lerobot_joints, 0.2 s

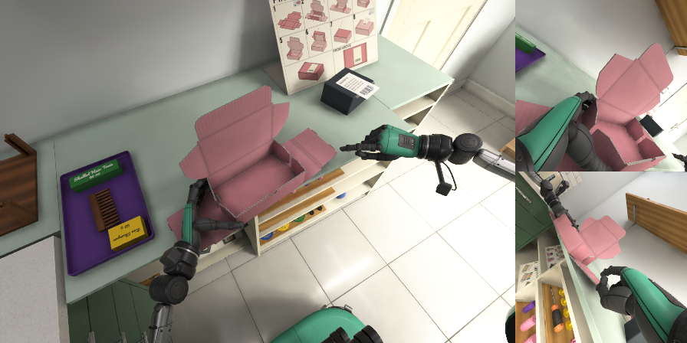R joints -29 73 26 110 143 -29 -93, 501 -328 929, 58 27 -76, 44 68 58, 0, tips 33 78 94, 28 110 121, 5 41 64, -10 37 58, -22 38 55. L joints 23 39 -27 107 82 -20 41, 552 60 942, 14 -97 -18, -99 -13 -7, 96, tips 12 27 114, 22 -123 113, 5 -121 116, -12 -119 114, -27 -114 95. Torso joints 226. Base. Camera 271 109 1464, 50 -25 -83, -49 -87 -3
{"right_j1.pos": -28.7, "right_j2.pos": 72.8, "right_j3.pos": 25.9, "right_j4.pos": 110.4, "right_j5.pos": 143.3, "right_j6.pos": -29.2, "right_j7.pos": -92.8, "right_grip.pos": 0, "right_thumb_x.pos": 32.7, "right_thumb_y.pos": 78.3, "right_thumb_z.pos": 94.3, "right_index_x.pos": 28.3, "right_index_y.pos": 110.2, "right_index_z.pos": 120.9, "right_middle_x.pos": 5.3, "right_middle_y.pos": 40.5, "right_middle_z.pos": 64.3, "right_ring_x.pos": -9.9, "right_ring_y.pos": 37.4, "right_ring_z.pos": 58.4, "right_little_x.pos": -21.7, "right_little_y.pos": 37.8, "right_little_z.pos": 54.7, "left_j1.pos": 22.6, "left_j2.pos": 39.3, "left_j3.pos": -27.0, "left_j4.pos": 107.2, "left_j5.pos": 82.3, "left_j6.pos": -19.8, "left_j7.pos": 40.5, "left_grip.pos": 100, "left_thumb_x.pos": 12.5, "left_thumb_y.pos": 27.5, "left_thumb_z.pos": 113.8, "left_index_x.pos": 21.5, "left_index_y.pos": -122.8, "left_index_z.pos": 112.5, "left_middle_x.pos": 5.0, "left_middle_y.pos": -121.3, "left_middle_z.pos": 115.8, "left_ring_x.pos": -12.2, "left_ring_y.pos": -119.3, "left_ring_z.pos": 114.0, "left_little_x.pos": -27.0, "left_little_y.pos": -113.6, "left_little_z.pos": 95.2, "t1.pos": 226.1, "forward.pos": 0.0, "left.pos": 0.0, "turn_left.pos": 0.0}

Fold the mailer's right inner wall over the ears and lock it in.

{"right_j1.pos": -32.1, "right_j2.pos": 67.2, "right_j3.pos": 25.0, "right_j4.pos": 114.2, "right_j5.pos": 138.8, "right_j6.pos": -20.5, "right_j7.pos": -94.1, "right_grip.pos": 0, "right_thumb_x.pos": 32.5, "right_thumb_y.pos": 78.5, "right_thumb_z.pos": 94.8, "right_index_x.pos": 28.3, "right_index_y.pos": 110.3, "right_index_z.pos": 120.9, "right_middle_x.pos": 5.3, "right_middle_y.pos": 40.6, "right_middle_z.pos": 64.2, "right_ring_x.pos": -10.4, "right_ring_y.pos": 37.7, "right_ring_z.pos": 59.1, "right_little_x.pos": -21.5, "right_little_y.pos": 37.9, "right_little_z.pos": 54.6, "left_j1.pos": 22.5, "left_j2.pos": 38.8, "left_j3.pos": -27.1, "left_j4.pos": 106.4, "left_j5.pos": 83.8, "left_j6.pos": -19.7, "left_j7.pos": 39.3, "left_grip.pos": 100, "left_thumb_x.pos": 13.5, "left_thumb_y.pos": 27.5, "left_thumb_z.pos": 113.8, "left_index_x.pos": 21.5, "left_index_y.pos": -121.3, "left_index_z.pos": 113.4, "left_middle_x.pos": 4.9, "left_middle_y.pos": -119.3, "left_middle_z.pos": 116.8, "left_ring_x.pos": -12.0, "left_ring_y.pos": -116.9, "left_ring_z.pos": 115.0, "left_little_x.pos": -27.4, "left_little_y.pos": -113.5, "left_little_z.pos": 95.1, "t1.pos": 225.2, "forward.pos": 0.0, "left.pos": 0.0, "turn_left.pos": 0.0}
